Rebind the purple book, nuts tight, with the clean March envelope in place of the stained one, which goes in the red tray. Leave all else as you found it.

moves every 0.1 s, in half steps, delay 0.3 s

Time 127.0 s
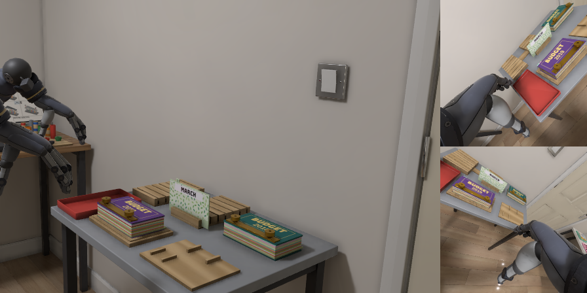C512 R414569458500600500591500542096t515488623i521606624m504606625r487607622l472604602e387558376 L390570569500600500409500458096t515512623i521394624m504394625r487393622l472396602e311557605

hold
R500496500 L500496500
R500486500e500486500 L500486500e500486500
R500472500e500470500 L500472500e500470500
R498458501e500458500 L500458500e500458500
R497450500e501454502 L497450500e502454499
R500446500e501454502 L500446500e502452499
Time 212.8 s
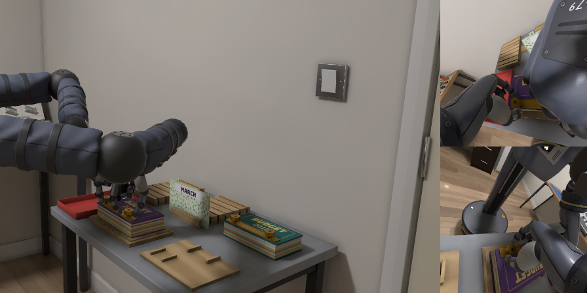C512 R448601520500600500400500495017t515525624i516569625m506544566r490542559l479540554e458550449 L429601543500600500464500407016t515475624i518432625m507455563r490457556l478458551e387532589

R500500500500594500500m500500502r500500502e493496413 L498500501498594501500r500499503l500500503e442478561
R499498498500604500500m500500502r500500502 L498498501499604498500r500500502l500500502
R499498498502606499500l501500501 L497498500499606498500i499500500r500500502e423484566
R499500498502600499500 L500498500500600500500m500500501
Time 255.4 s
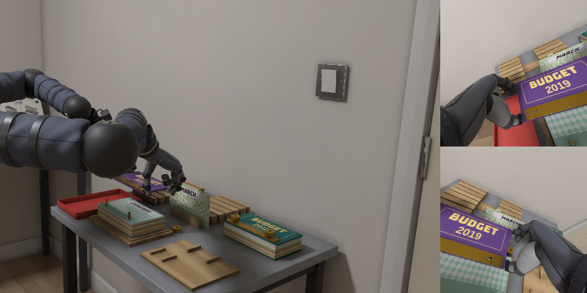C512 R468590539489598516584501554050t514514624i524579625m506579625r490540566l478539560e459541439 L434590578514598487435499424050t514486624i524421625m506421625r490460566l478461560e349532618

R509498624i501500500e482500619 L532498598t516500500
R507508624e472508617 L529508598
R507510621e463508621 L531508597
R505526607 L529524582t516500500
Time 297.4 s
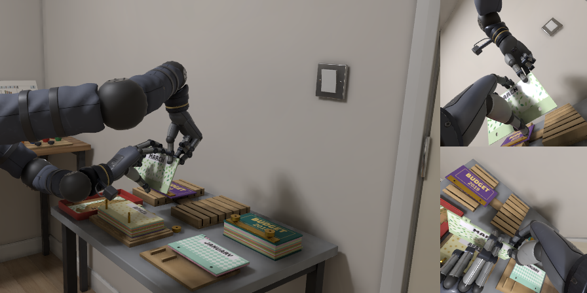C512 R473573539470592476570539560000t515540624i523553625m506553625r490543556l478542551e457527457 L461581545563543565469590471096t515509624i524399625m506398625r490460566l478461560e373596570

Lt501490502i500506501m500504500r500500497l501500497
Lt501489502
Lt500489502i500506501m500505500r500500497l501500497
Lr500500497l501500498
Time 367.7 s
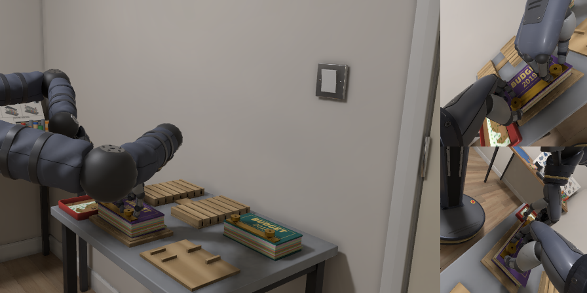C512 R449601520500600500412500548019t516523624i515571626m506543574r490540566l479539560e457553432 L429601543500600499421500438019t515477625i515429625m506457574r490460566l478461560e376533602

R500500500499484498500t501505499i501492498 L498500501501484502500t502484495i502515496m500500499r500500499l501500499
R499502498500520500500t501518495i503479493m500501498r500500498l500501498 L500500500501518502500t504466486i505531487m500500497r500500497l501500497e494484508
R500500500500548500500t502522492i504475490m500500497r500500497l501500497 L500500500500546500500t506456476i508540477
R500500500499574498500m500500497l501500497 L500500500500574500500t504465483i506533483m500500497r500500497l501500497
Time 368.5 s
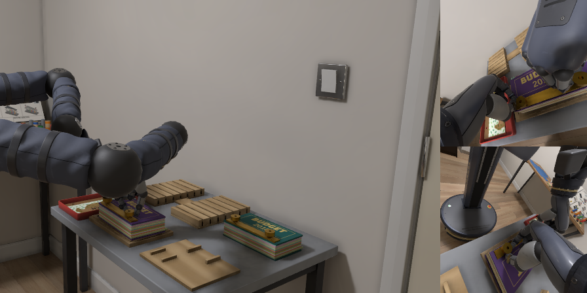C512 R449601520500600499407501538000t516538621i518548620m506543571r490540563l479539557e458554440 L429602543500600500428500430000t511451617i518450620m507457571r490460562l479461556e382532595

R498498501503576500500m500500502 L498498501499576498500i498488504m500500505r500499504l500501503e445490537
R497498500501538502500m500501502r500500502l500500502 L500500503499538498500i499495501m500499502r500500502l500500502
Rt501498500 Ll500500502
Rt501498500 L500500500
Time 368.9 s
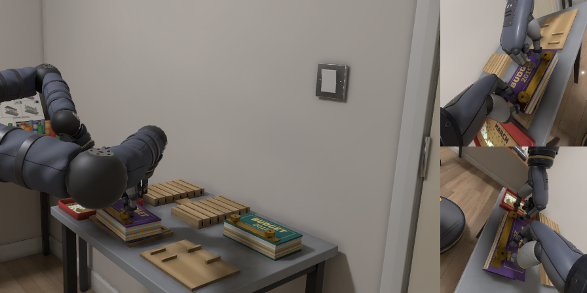C512 R449601520501600500457501590006t515532624i516562625m506543573r490540565l479539558e455552422 L429601543500600501400500497005t514467623i516438625m507457573r490460565l479461557e367530608

R500500500500500500500 L500500500500500500500
R500500500500510500500t501497500 L500500500500510500500
R499500498500524500500 L500500497500524500500
R497502497500538500500t502497500 L500498497498540501500
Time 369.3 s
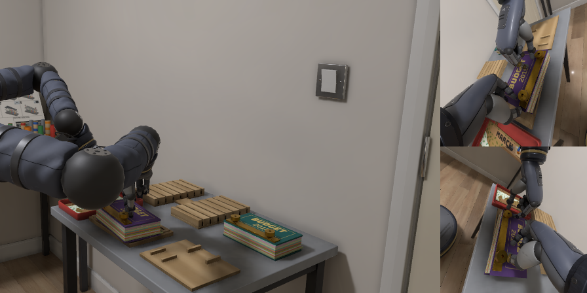C512 R449601520500600500466500594008t514531624i515564626m506544574r490540566l479539560e454551419 L429601543500600500400500507010t515471624i515435625m507457574r490460566l479461559e363528611

R499502498500552500500 L499500498498554501500e484468503
R500500500500560500500t502498501e495504488 L500500500500560500500
R498500501500562500500 L500498500500562500500
R497500500500558500500t501500501 L500498500499558498500
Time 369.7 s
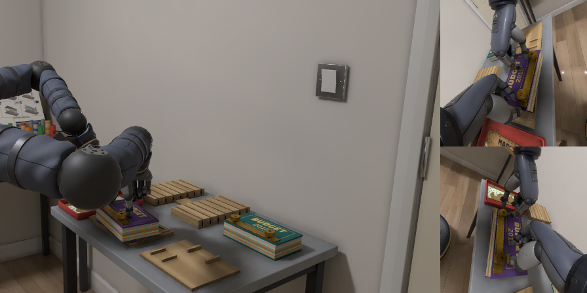C512 R449602520500600500492500600011t515528624i515564626m506544574r490540566l479539560e453551416 L429602543499600500406499534010t515471624i515435625m507457574r490460566l479461560e361525612

R498500501500556500500 L501498502499554498500e497516505
R498500501500554500500t501501500 L501500502500552500500e496560517
R498500501500554500500 L500500500500554500500e500588516
R498500501500566500500 L498502501500568500500e506604508
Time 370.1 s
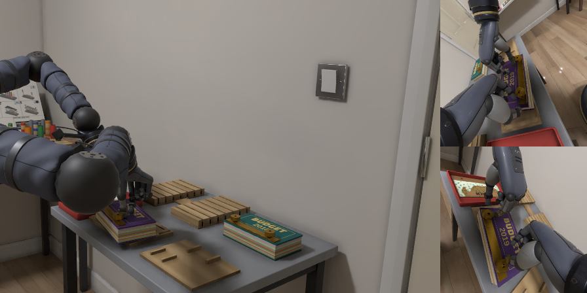C512 R449601519500600500530500595011t515528625i515564626m506544574r490540566l479539560e453552416 L429601543500600500425500566010t515471624i515435625m507457574r490460566l479461560e360520611

R500502500500582500500 L497502500500584500500
R500500500500590500500t499500500 L497500500500592500500
R500498500499592498500 L499500498499592498500i500501500
R500500500499572498500t499495500i499506500 L499500498499572498500t500506500i500494500
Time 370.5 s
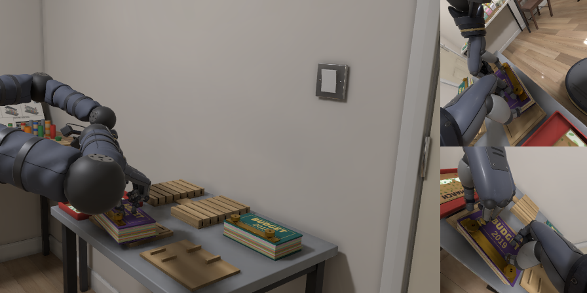C512 R448602520500600500569500572010t516529625i515564626m506544574r490540566l479539560e454554422 L429602543499600500462500592010t515471624i515435625m507456574r490460566l479461560e360537613

R500500500497538500500i500507500 L499502498500540500500i500493500
R499500498498502501500i499508500 L500502500503502500500i500493500
R499500498498470501500i499505499e503484472 L500500500503468500500i499495500
R500502500500440500500i499504499 L498500501502440499500i499496501e459484532
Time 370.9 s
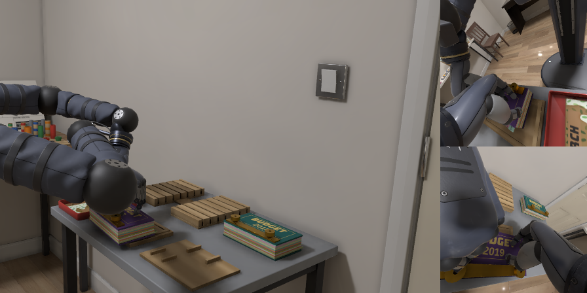C512 R449601520500600501597499524014t515526625i515566626m506544574r490540566l479539560e456561438 L429601543500600499518501598014t515474624i515433625m507456574r490460566l479461560e370546607

R500500500500416500500 L500500500500418500500
R499498498500412500500i500499501 L500498500500412500500i500501500
R499498498500420500500i500497501 L499500498500420500500i500503500e467442520
R500498500503428500500 L499500498500430500500
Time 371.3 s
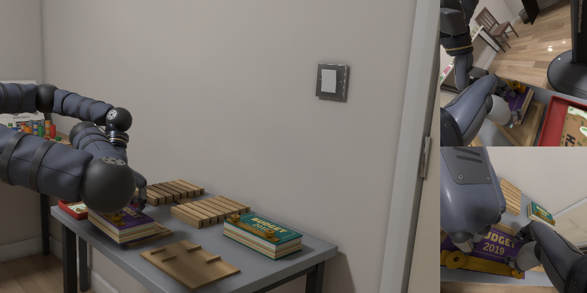C512 R449602520500600500586500550020t515524625i515573625m506544574r490540566l479539560e456558433 L429602543500600501489499599020t515477624i515427626m507456574r490460566l479461560e366545609

R501500502501434502500e495470463 L500498500500434500500
R502502499501436502500 L499500498499436498500e496450495
R502498499501440502500 L500500500499438498500
R502498499501442502500 L499498498498440501500
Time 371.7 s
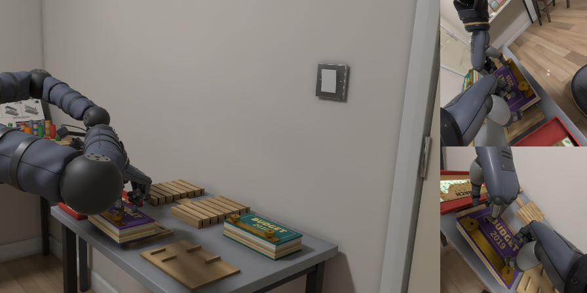C512 R448602520500600500545500589018t515524625i515571626m506544574r490540566l479539560e454554419 L429602543500600501437499578019t515477624i515429626m507457574r490460566l479461560e359534614

R500500500500436500500 L499500498498436501500
R501500502502426499500 L501500502500426500500e524518488
R501500502502420499500 L504500502500418500500
R500500500500410500500 L503500500500410500500
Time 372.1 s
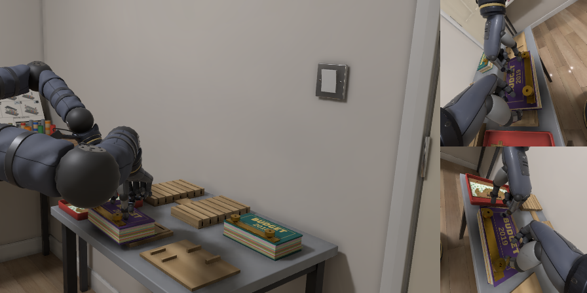C512 R449602519500600499495501600018t515524625i515571626m506544574r490540566l479539560e454550416 L429602543499600500407499537019t515477624i515429626m507457574r490460566l479461560e359529613

R497500500500400500500 L502500499500402500500e568518454
R498498501501394502500 L500500500501394502500
R500500500500390500500t500502500i500496500 L500500500501390502500i500504500e582514427
R500500500500394500500t500504499i501495499 L500500500501394502500t500496501i500506500
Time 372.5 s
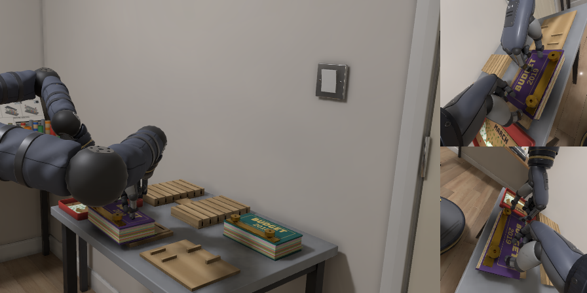C512 R449602520501600500436501576018t515524625i515571626m506544574r490540566l479539560e456552426 L429601543500600499404500473019t515477624i515429626m507457574r490460566l479461560e369533607

R498500501500404500500t502522494i503478494m500500498r500500498l500500499 L499502498501404502500e559506433
R498500501499434498500t500504500i500497500m499500500r500501500l501500500 L499502498501432502500t500496500e539492453
R500500500499470498500t502518494i503482494m500500499r500500499l500500499 L499500498501468502500t502497500
R500498497499506498500t499492502i499508502e501494494 L499500498501506502500
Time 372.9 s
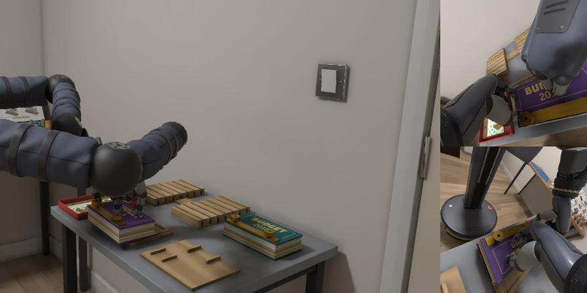C512 R449601520499600501401499511007t515531623i516562624m506544574r490540566l479539559e458553445 L429602543501600499449500414014t513474625i515434626m507457574r490460566l479461560e384537593

R499500498499536498500t499492502m500500501r500500501l500500501e500496466 L499500498501536502500
R500500500500564500500 L500500500501564502500
R500502500500586500500 L500500500500586500500
R500500500500602500500e492494408 L498498501500600500500
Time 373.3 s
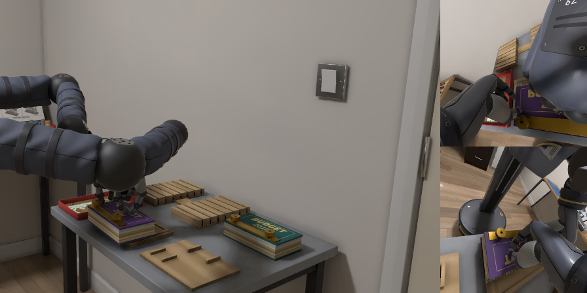C512 R449601520500600500400500509004t515533623i516560624m506544573r490540565l479539559e458553445 L429601543500600500451500413010t515471624i515435626m507457574r490460566l479461560e385534592

R500500500500608500500 L497498500500608500500
R500498500502604499500 L498498501499604498500
R499500498502594499500 L498500501497596500500
R499500498503586500500 L500500500498586501500e447482533
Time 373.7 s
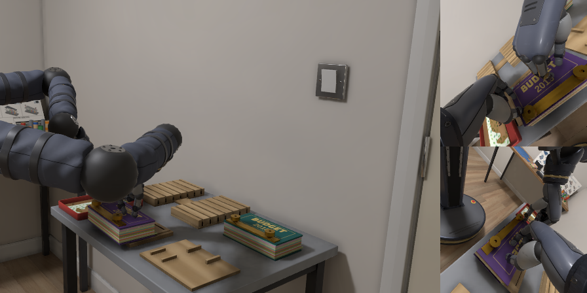C512 R449602520500600499430501572010t515529624i516564625m506544574r490540566l479539560e456552428 L429602543499600501406500466010t515471624i515435626m507457574r490460566l479461560e372531605

R500498500501578502500 L501500502499578498500
R500498500501570502500 L500500500499570498500
R500502500500568500500 L501500502498566501500
R498502501500564500500 L501498502498562501500
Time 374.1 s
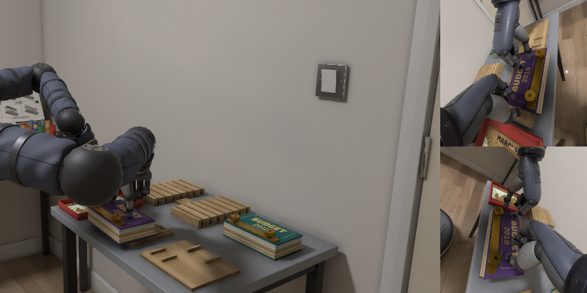C512 R449602520500600500481500598010t515529624i516564625m506544574r490540566l479539560e454550418 L429602543499600501403499523010t515471624i515435626m507457574r490460566l479461560e362529611

R498500501500560500500 L503498500499558498500
R501498502500558500500 L503500500499556498500e498550510
R501500502500560500500 L500500500500560500500e497584513
R500500500500570500500 L498500501500572500500
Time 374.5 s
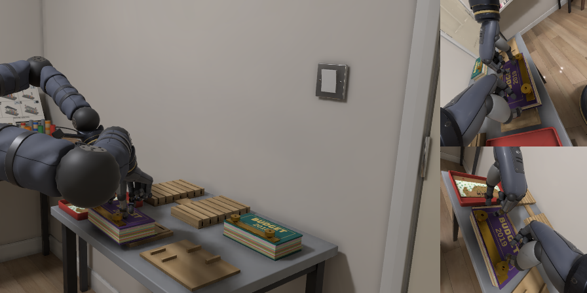C512 R448602520500600500529500596010t515529624i516564625m506544574r490540566l479539560e453550416 L429602543499600500424499565010t515471624i515435626m507457574r490460566l479461560e359524612

R500500500500584500500 L498500501500586500500e528586484
R500500500500590500500 L500500500499592498500
R500502500498590501500t500499500i499502500 L500502500499592498500
R500500500497570500500t500495500i499507500 L500500500500568500500t500506500i500495500
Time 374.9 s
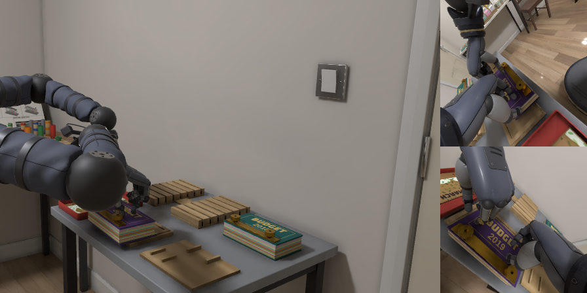C512 R449601520500600501576500565010t515529624i516564625m506544574r490540566l479539560e456554426 L429601543500600500472499596010t515471624i515435626m507457574r490460566l479461560e362542612

R500500500499536498500 L499500498500534500500
Rt500496500 L500500500502512499500
R497500500
R498500501498500501500
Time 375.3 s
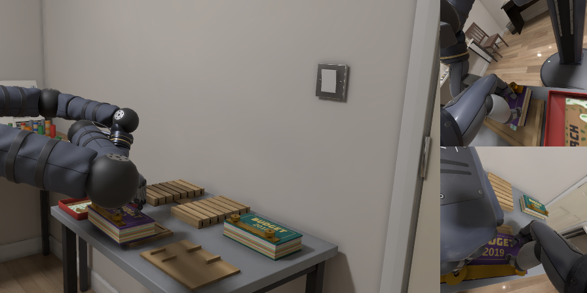C512 R449601520500600501597500523015t515526624i515568625m506544575r490540566l479539560e457558439 L429602543500600499518501598014t515474625i515433626m507456574r490460566l479461560e370548607

R500500500
hold
Li500499499
L499500498
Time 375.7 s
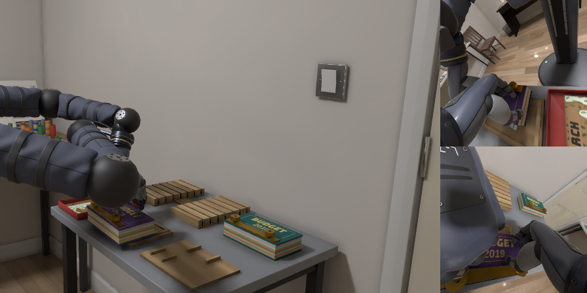C512 R449602520500600500598500521018t515524624i515570625m506544574r490540566l479539560e457559440 L429601543500600500521500598018t515477624i515431626m507456574r490460566l479461560e371548606

hold
L500500497i500498500
Ri500500501
hold
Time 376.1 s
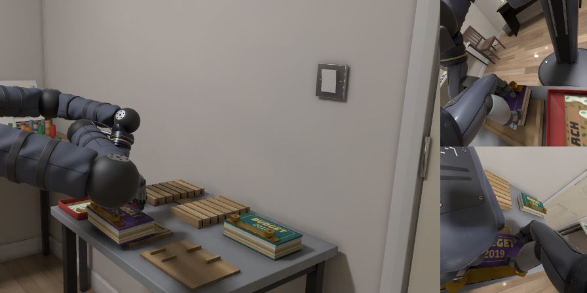C512 R449601520500600500598500521018t515524624i515570625m506544574r490540566l479539560e457559440 L429602543500600500521500598018t515477624i515431625m507456574r490460566l479461560e371548606

Li499498501
R500500500 L500498500
R500492500 L500492500
R500482500t500497500i500503500 L499482498t500502500i500496500e503482500
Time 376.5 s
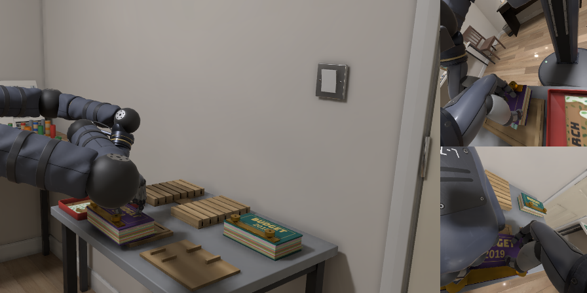C512 R449601520500600500598500521018t515523624i515570626m506544574r490540566l479539560e457559440 L429602543500600500521500598018t515477624i515430625m507456574r490460566l479461560e371548606

R500472500500498500500 L499472498500498500500i500498500
R497468497500492500500 L497468497500492500500t500502500
R494478489500472500500e502476465 L495478491500472500500
R490492482500452500500 L493492482500450500500
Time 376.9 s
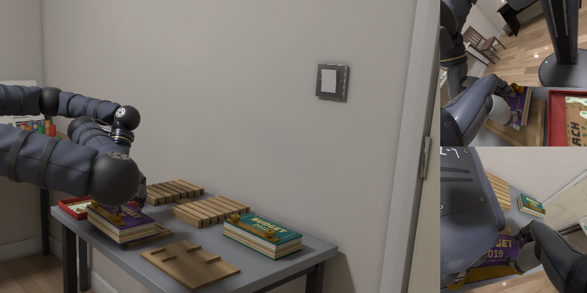C512 R449599520500600500598500521021t515522624i515572626m506544574r490540566l479539560e457558440 L429599542500600500521500598020t515478624i515428626m507457574r490460566l479461560e371546606

R487498472500432500500 L488500473500432500500
R486500467500422500500 L487500469500422500500e462468526
R487500469502424499500 L487498469500424500500e471446519
R487500472501430502500 L488498473500430500500e484438508
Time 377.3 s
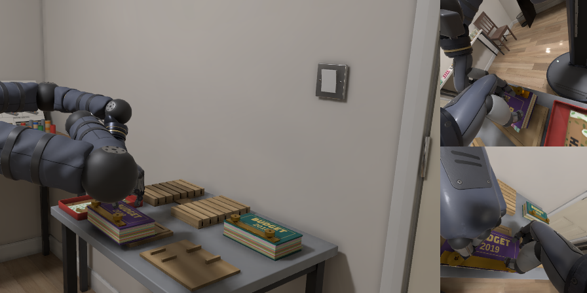C512 R447595517500600500589500545023t515521624i515573626m506544574r490540566l479539560e457554434 L428596540500600500495500600022t515479624i515427626m507457574r490460566l479461560e367543609

R488500476501436502500 L489500478498436501500e495442497
R491502479501444502500 L491502479498444501500e502460493
R496498485500460500500 L494500484497458500500e505478493
R499498493500480500500 L498498491
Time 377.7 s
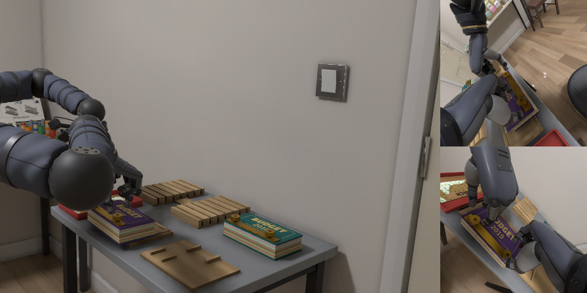C512 R444595511500600499553500585023t515521624i515573626m506544574r490540566l479539560e452550413 L425595534500600501444499583022t515479624i515427626m507457574r490460566l479461560e362533612

L499500498500494500500
hold
R500500500
hold
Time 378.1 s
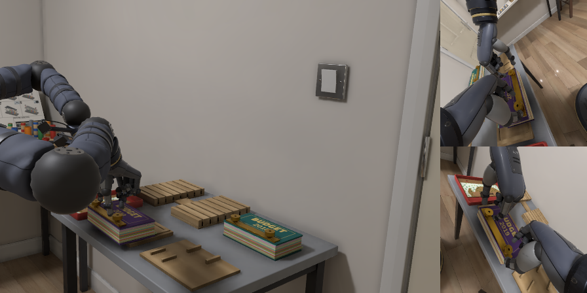C512 R443595508500600500530500595023t515521624i515573626m506544574r490540566l479539560e449548405 L424596531500600500426500567022t515479624i515427626m507457574r490460566l479461560e362527611

R500506500t501504500i500495499l500500499 L501504502t500496499i500505499
R503516503t501510499i501489498m500500498r500500498l500500498 L504514507t501490498i501511498m500500498r500500498l500500498
R504522505500502500500t500505499i500495499m500500499r500500499l500500499 L505522509t501496499i501505499m499500500r500500499l501500500
R503524503t500499500i500502500m500500501r500500501l500500501 L502524506t501491498i502509498m500500498r500499498l500500498
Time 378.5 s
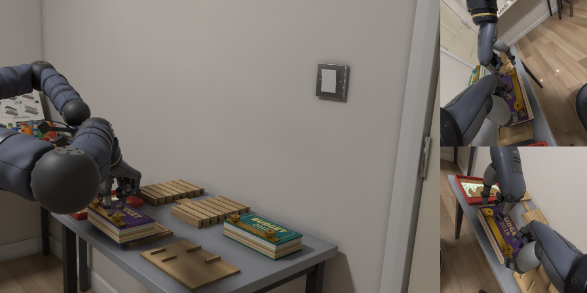C512 R443596508500600500531500595022t515521624i515572626m506544574r490540566l479539560e449548405 L425596531500600500426500567021t515478624i515428625m507457574r490460566l479461560e362528611

R500518500i499505501m500500501r500500501 L500518500t499505501i499495501m500500501r500500501l500500501
R499508498
L500502500t499506502i498494502
Li500498501
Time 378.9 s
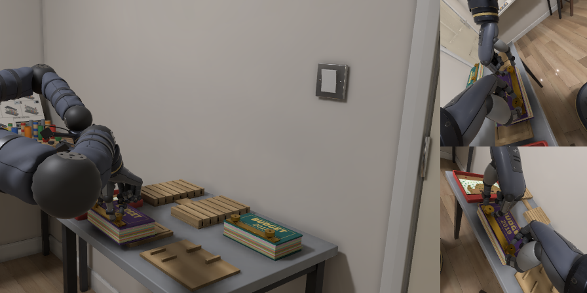C512 R444600509500600500532500595017t515525624i516569625m506544574r490540566l478539560e449550406 L425600532500600500426500567011t516472623i516435624m506457573r490460565l479461558e362530612

Rt500505500i500495500 Lt500495500i500506500
Lt501492499i501508499
Rt500502500i500497500 Lt500495500i500505500
Rt500505499i500494499r500500499l501500499 Lt501494499i501506499
Rt501511497i502488496m500500497r500500497l501500497 Lt501488497i502512496m500500497r500500497l500499498
